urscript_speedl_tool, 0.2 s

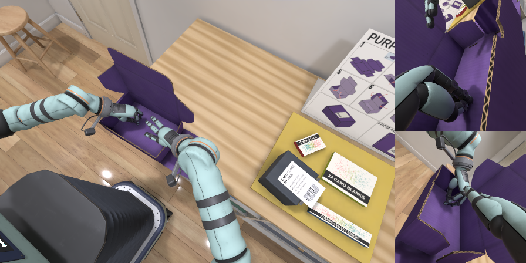R -89 556 190, -14 98 15, -65 -21 74, 22, tips 47 87 62, 23 120 82, 1 125 90. L -214 627 293, 15 99 3, -97 15 -21, 0, tips 10 -38 101, 20 -40 105, 2 -41 104. Base. Camera 1440, 1 93 38, 100 -1 0

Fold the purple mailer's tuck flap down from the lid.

speedl(in_tool([0.022, 0.028, -0.215, -0.31, -0.21, 0.52]), a=5) # right
rq_move(180) # right
set_thumb([0.000, 0.000, 0.000]) # right
set_index([0.000, 0.000, 0.000]) # right
set_middle([0.002, 0.010, -0.012]) # right
speedl(in_tool([0.000, 0.000, 0.000, 0.00, 0.00, 0.00]), a=5) # left
rq_move(255) # left
set_thumb([0.000, 0.000, 0.000]) # left
set_index([0.000, 0.000, 0.000]) # left
set_middle([0.000, 0.000, 0.000]) # left
set_base([0.000, 0.000, 0.00])
